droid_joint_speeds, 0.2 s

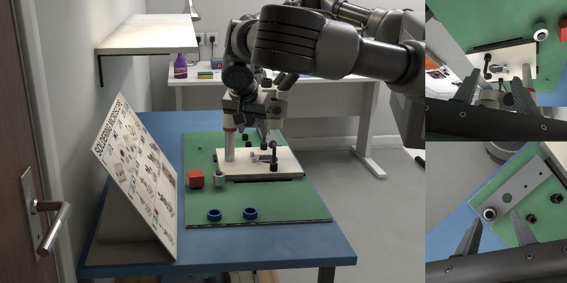R joints 109 32 -129 81 -73 35 -38, 536 -336 897, -27 8 -96, 16 99 4, 47. L joints 108 37 -106 111 -51 24 71, 487 124 975, -9 -49 -86, 98 -18 0, 52. Torso joints 678. Camera 304 1162 1360, 25 -89 -37, -96 -27 -1

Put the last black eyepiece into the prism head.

[-0.25, -0.21, -0.22, -0.53, -0.05, 0.23, -0.29, 0.57, 0.00, 0.01, 0.00, 0.00, 0.00, 0.00, 0.00, 0.53, 0.000]
